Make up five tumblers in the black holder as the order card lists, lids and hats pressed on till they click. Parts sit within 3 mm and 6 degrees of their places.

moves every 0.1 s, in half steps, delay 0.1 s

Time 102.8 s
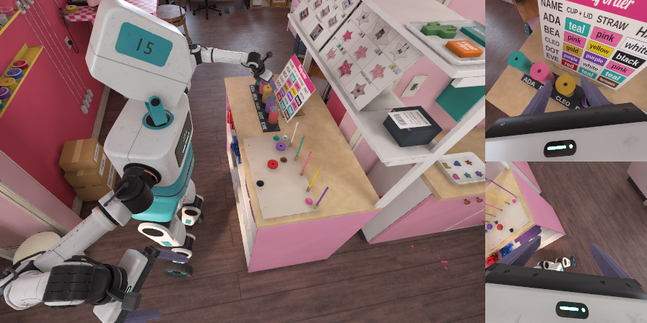C552 R465673281544589515460534415128e380663279 L548712555541581541571500429074e446660538

L512474408499528502500
L521496401499528502500
L527508398500528500500
L529514399500526500500
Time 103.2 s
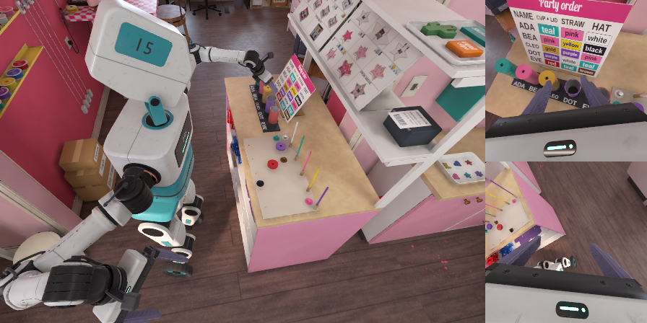C552 R465673281544589515460534415128e380663279 L551705535548582532555500416074e447660537

L531516400497526501500
L532516401497528501500
Re498500499 L531516400500530500500e544508488
L528520400500532500500e541508489
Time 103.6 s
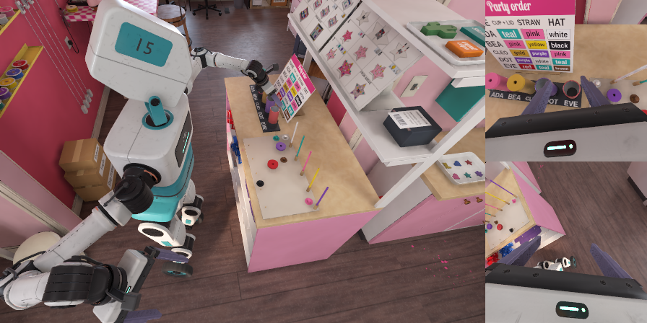C552 R465673281544589515460534415128e380663279 L558708513553582521536500407074e457664536

Re496498502 L527528402498534499500e537508489
L522540406498534499500e537514484
L516552412500532500500
L513564417500530500500
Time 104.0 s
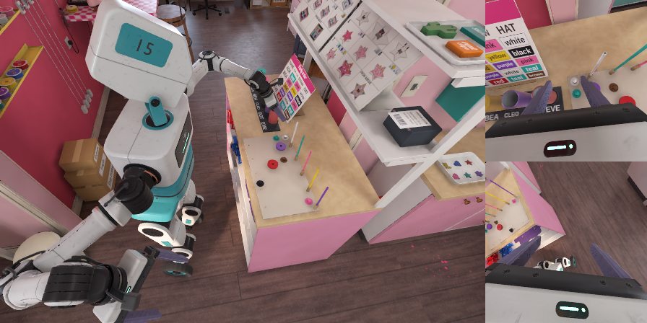C552 R465673281544589515460534415128e379662280 L564715491557582507512500401074e466666533

L509570424498528499500
L508572431498526499500
L505562443500522500500
L504548458500516500500
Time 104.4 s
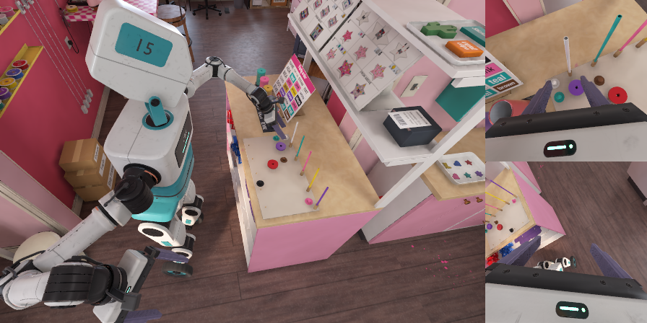C552 R465673281544589515460534415128e379662280 L566730474557582494490500401074e473672529

L501528478
hold
hold
hold
